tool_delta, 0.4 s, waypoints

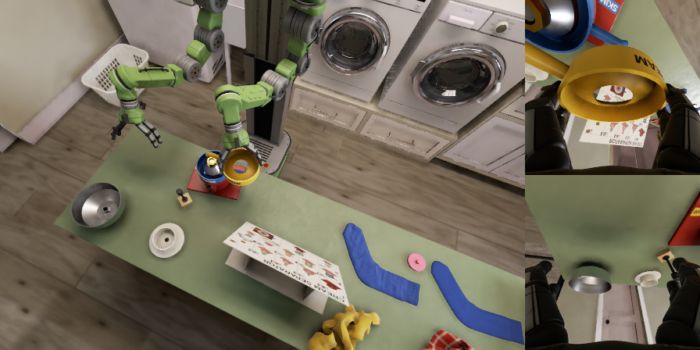R -489 890 573, -9 89 -45, 98 0 -19, 126, tips 19 -90 137, 18 89 137, -18 89 137, -18 -89 137. L -56 838 439, 13 88 -46, 97 -1 26, 126, tips 19 76 145, 18 -74 145, -18 -75 145, -18 77 145. Base. Camera 1080, 3 90 43, 100 -3 0

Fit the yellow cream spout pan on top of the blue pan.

R500499500t500500500i500501500m500500500r500500500 L578401469492500482494t499489504i500515504m500517505r500481506 B500500500
